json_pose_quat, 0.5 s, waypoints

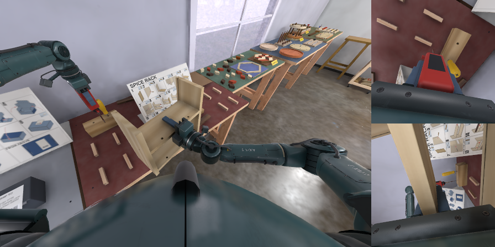R 438 76 1038, 66 75 -2, -2 -1 -100, 16. L 569 446 1040, -1 0 -100, 65 76 -1, 42. Base. Head 0 49. Camera 109 0 1403, 66 0 -75, 0 -100 0
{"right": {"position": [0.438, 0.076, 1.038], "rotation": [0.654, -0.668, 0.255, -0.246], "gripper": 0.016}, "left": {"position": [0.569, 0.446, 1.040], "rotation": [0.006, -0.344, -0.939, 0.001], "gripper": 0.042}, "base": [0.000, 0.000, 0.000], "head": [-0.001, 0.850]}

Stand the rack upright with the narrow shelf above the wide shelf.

{"right": {"position": [0.438, 0.076, 1.041], "rotation": [0.657, -0.666, 0.253, -0.248], "gripper": 0.000}, "left": {"position": [0.568, 0.445, 1.041], "rotation": [0.007, -0.340, -0.940, 0.000], "gripper": 0.032}, "base": [-0.007, 0.031, -0.029], "head": [-0.001, 0.849]}
